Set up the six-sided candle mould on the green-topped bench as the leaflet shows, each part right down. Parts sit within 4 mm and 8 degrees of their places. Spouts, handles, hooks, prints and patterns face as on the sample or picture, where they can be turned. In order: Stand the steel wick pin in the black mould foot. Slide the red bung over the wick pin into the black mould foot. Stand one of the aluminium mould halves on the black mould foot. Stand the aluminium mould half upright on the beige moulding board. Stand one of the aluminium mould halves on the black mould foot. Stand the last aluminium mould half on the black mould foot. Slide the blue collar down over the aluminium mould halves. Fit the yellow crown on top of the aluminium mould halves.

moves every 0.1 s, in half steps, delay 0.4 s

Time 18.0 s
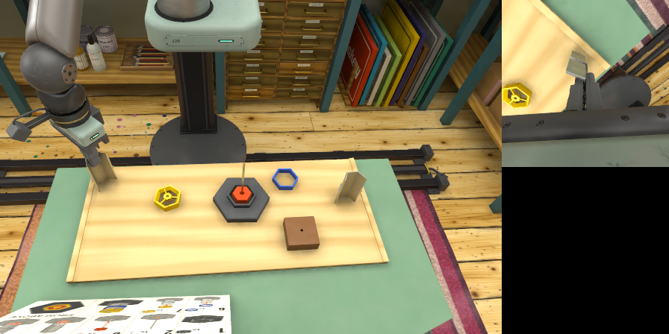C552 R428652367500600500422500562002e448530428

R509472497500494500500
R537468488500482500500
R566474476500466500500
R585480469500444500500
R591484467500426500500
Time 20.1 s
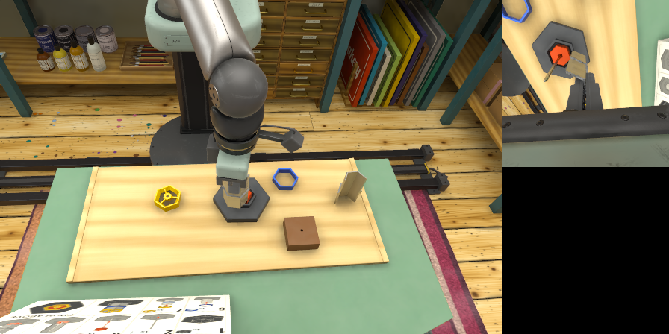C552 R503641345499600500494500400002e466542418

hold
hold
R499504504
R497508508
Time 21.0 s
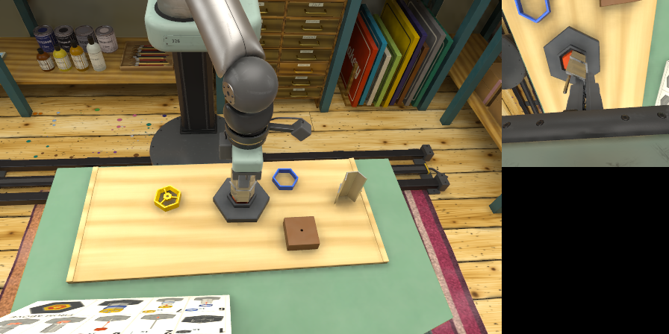C552 R505644350499600500504500400002e467540419

R501504498
hold
hold
R499502497500500500510
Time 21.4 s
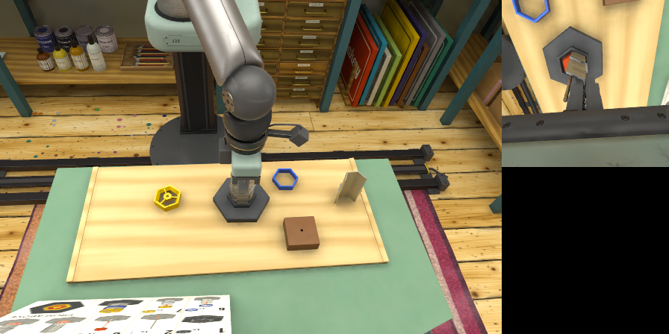C552 R505648351499600500504500400002e467542417

R499498497498500499507
R500476500
R499450502
R500430500
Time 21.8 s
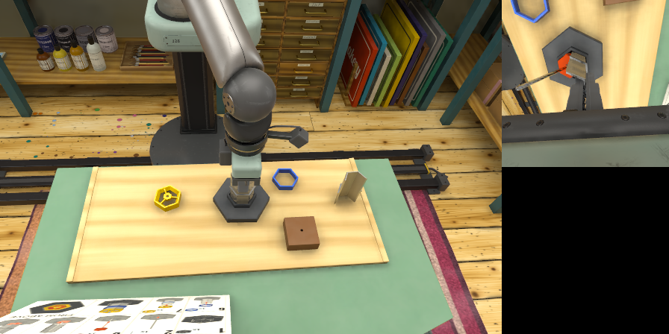C552 R505648351499600500504500400002e467543417

R507420500
R541434507502498501500
R577462514502494501517
R607494520500494500500
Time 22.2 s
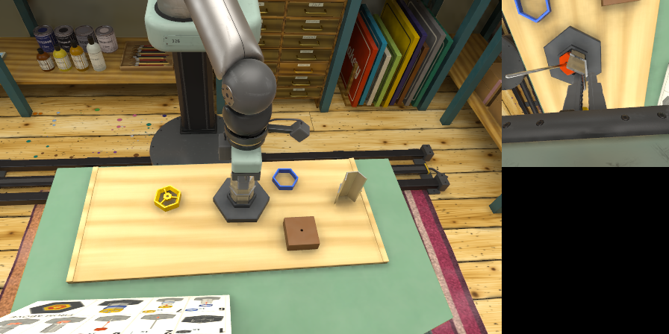C552 R505643351500600500504500400007e466540419

R622514522500494500500
R626526523500492500500
R626532523500492500500
R623532523500494500500
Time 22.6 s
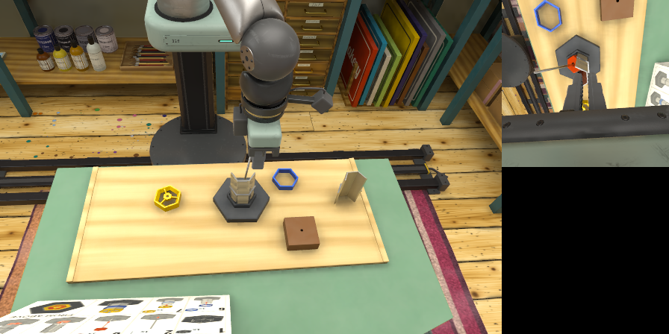C552 R514630352499600500506500400007e470535423

R619534523499494497500
R589534518
R554530509
R524518504500500500500
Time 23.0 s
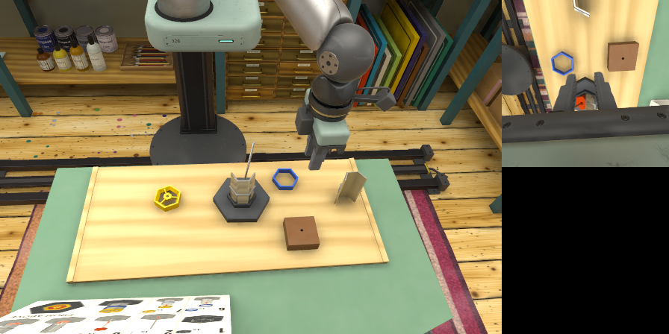C552 R541634357499600500511500401024e486543421

R509506501
R500500500
hold
R498502499
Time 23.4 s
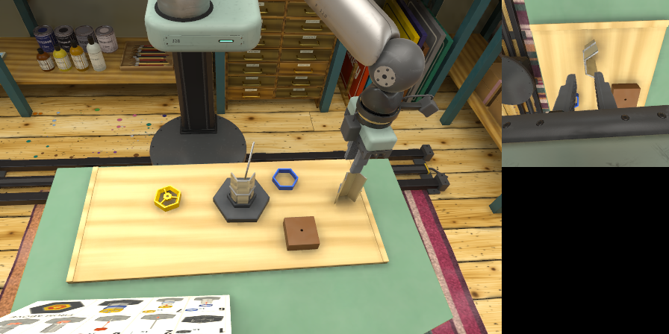C552 R561641361500600500514500401024e499552420

R499512497
R501522496500500500492
R501530496
R499536497
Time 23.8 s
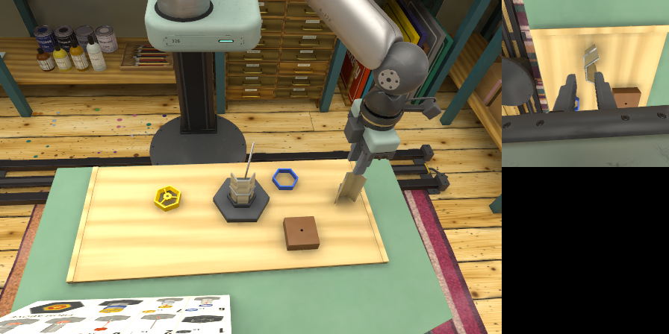C552 R562642361500600500514500401024e500553420

R500536500
R502526501
R500514500
hold
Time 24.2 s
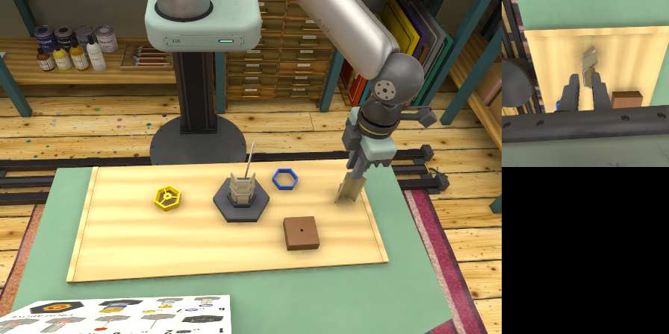C552 R562648361500600500514500401016e500556419

R500500500
R500500500500500500484
hold
R500500500
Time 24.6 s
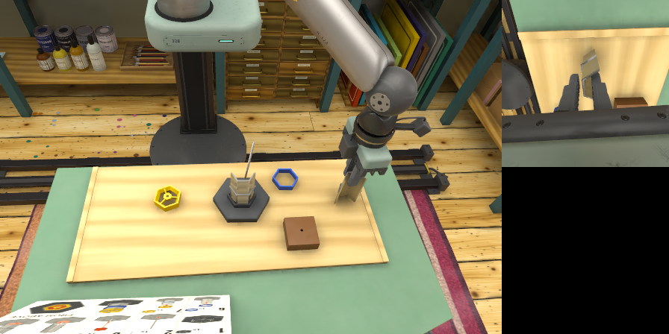C552 R562652361500600500514500401016e501559418

hold
hold
hold
R499484502
R492470502
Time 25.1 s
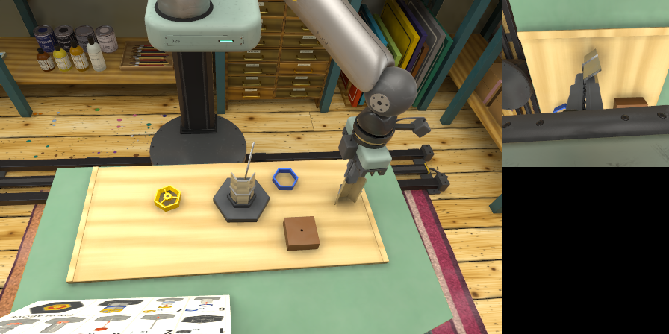C552 R562652361500600500514500401002e501559418

R460466507500502500500
R425470516500504500500e438438507
R400474521500504500500
R388478522500504500500
R385480523502506501500
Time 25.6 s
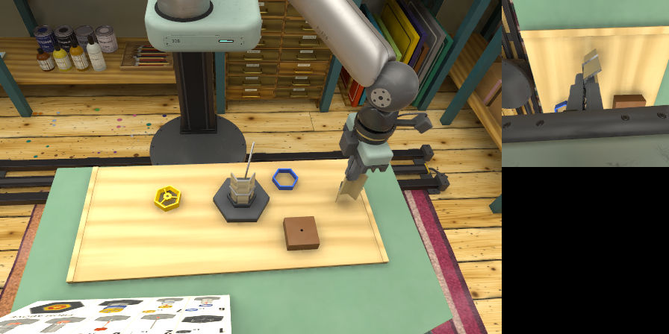C552 R561649361500600500514500401002e500556419

R385480523502506501500
R384484520502506501500
R385488515502506501500
R400500496500504500500
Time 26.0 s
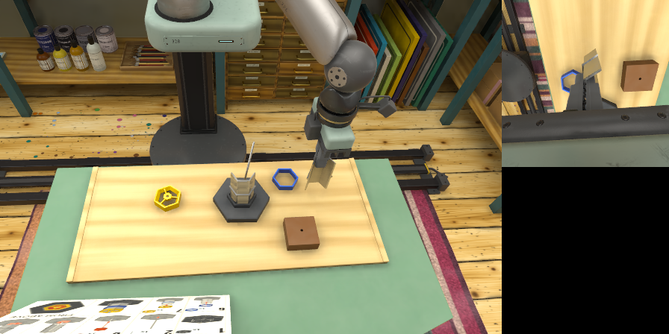C552 R541644365500600499511499401002e485541422

R424512477500504500500
R459514468
R485510471
R499504483
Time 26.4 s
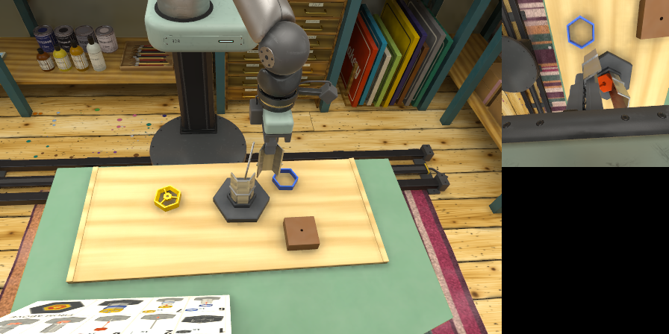C552 R515640369500600500506500400002e470530428

hold
hold
R500500500
R501502498
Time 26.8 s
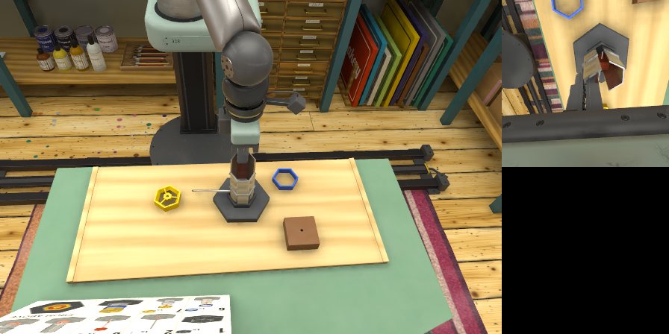C552 R505643363500600500504500400002e465532426

R502504494
R500510488
R499516490
R501520496
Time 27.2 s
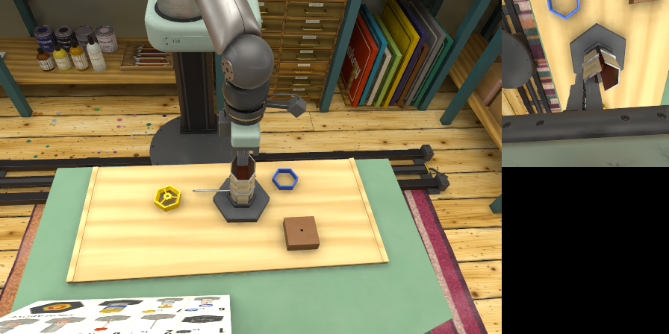C552 R505643362500600500504500400002e465532425

R501526498
R499534497
R499536497
hold
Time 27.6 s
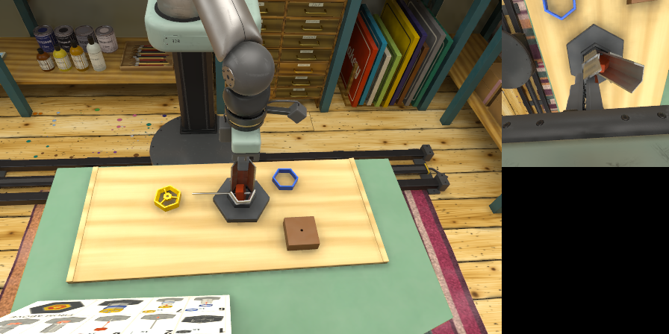C552 R505644361500600500504500400002e465534423

hold
R499524497
R498514499
R498502499
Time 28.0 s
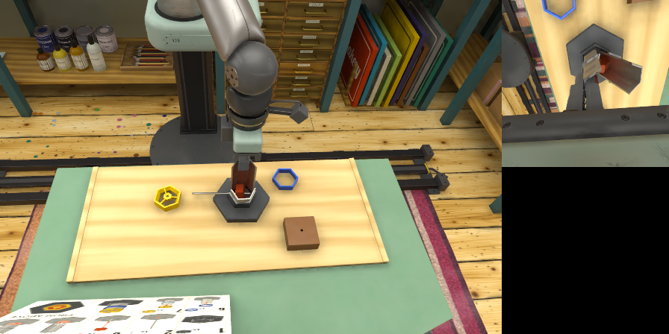C552 R505645361498600500504500400002e467535423

R500488500
R501468503
R502448508
R513446509
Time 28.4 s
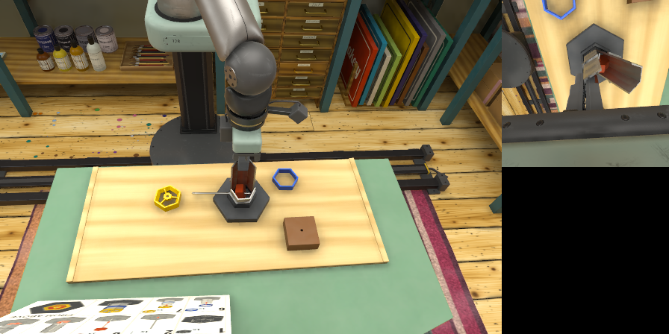C552 R505644361499600500504500400002e466534424

R532454506
R567476501
R599500495
R617514493
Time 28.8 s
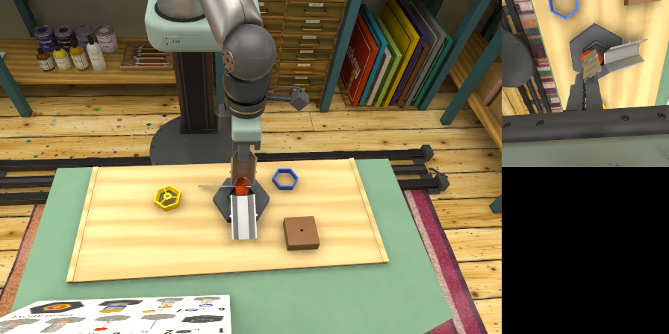C552 R505637362500600500504500400002e465531427

R619516494
R618518496
R616524495
R600538494
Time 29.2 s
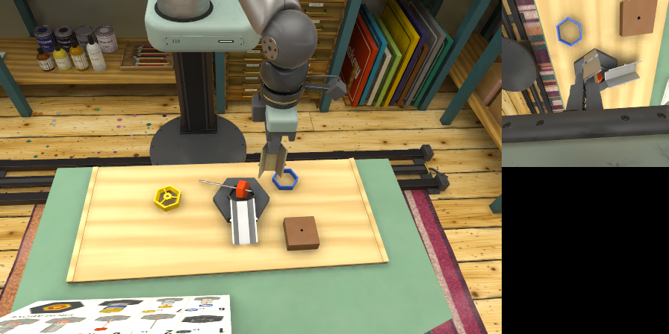C552 R522633362500600500504500400002e472531427

R580552498
R555560500
R533558500
R514544500
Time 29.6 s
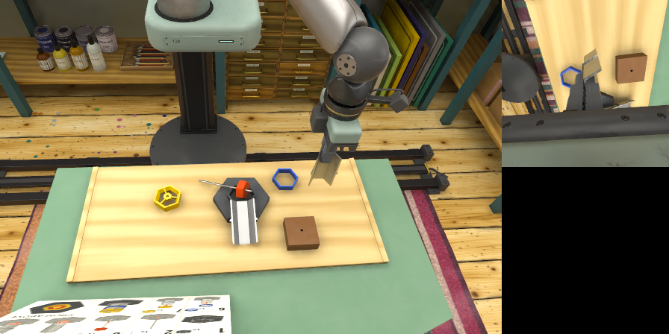C552 R548638361500600500505500400002e488543422

R506528499
R498514499
hold
hold
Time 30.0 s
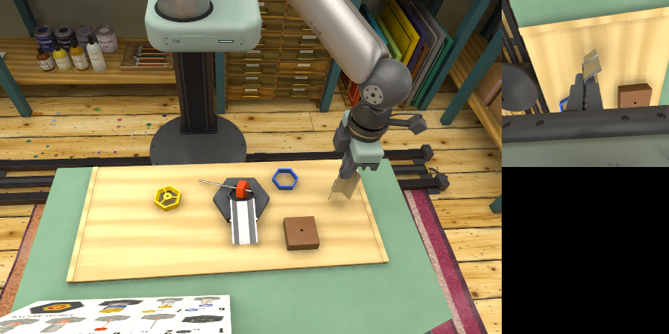C552 R558650361500600500505500400002e499555419

R500502500500500500522
R500498500
R498480499
R496460499500502500500
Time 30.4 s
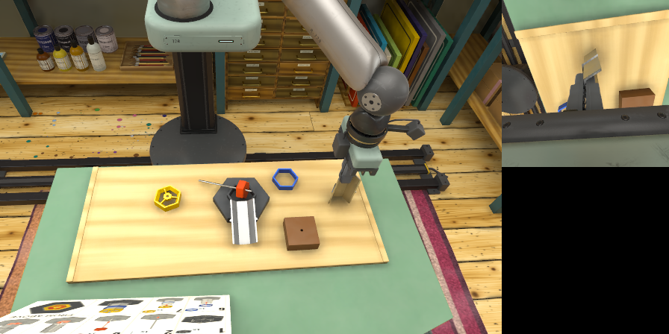C552 R559652361500600500505500400002e499557418

R489446495501510503500
R478442490502520504500
R453458477501538506500
R426482463502558511500
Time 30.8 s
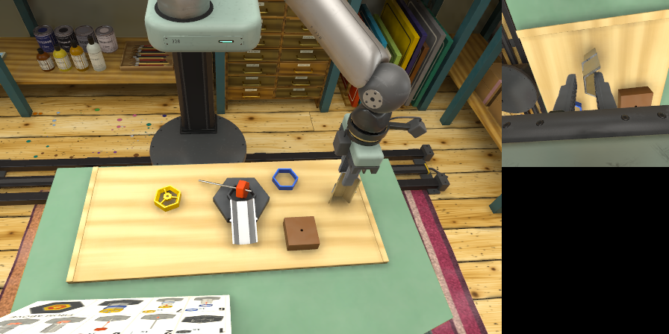C552 R559650361500600500504500400024e499556418

R411502456504570512500
R407512456507576512540
R401516454507580512540
R403520455510578511535
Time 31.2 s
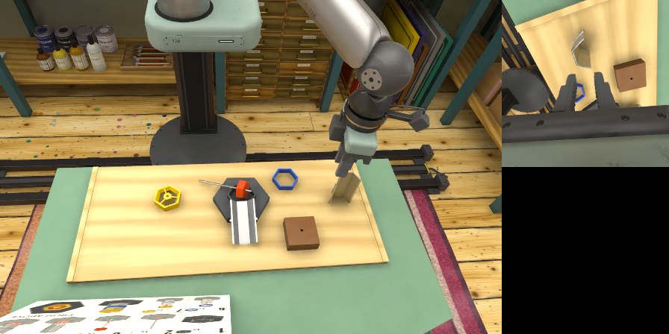C552 R551640357497600501482500402024e497550420

R407522456511578509500
R411526456512578508500
R420534462511570505500
R431544467509558504500
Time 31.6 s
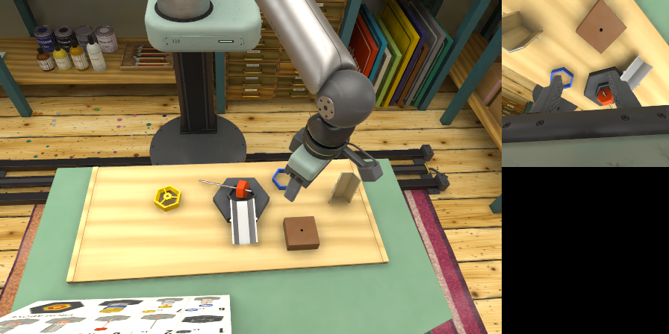C552 R530642347491599510430501428067e493555416

R455546478506538502500
R479540491503520499500
R494522498500508500500
R498508499
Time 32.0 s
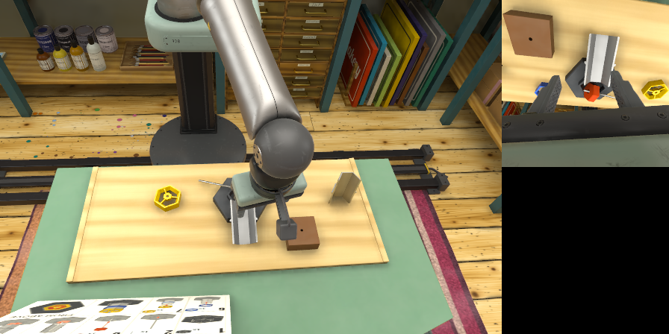C552 R511649338495597523403501476067e486569408

hold
hold
R500516500500500500500
R500532500
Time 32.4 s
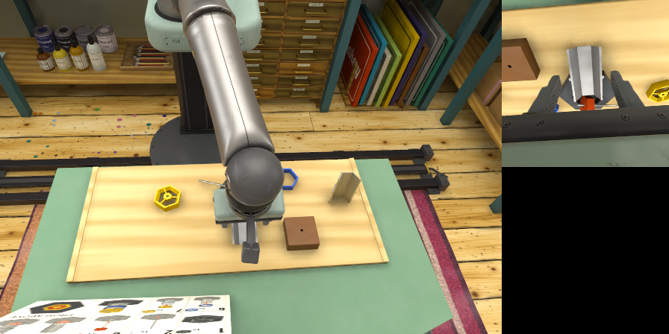C552 R507655336498597526400501491067e483579405

R500538500
R500532500500502500500
R499522502
hold
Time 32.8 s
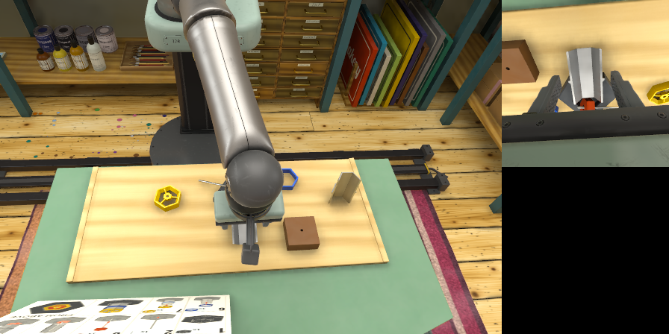C552 R507658336498597526400501490067e483580405

hold
R501500498500500500460
R501500498500500500460
R500500500500500500460
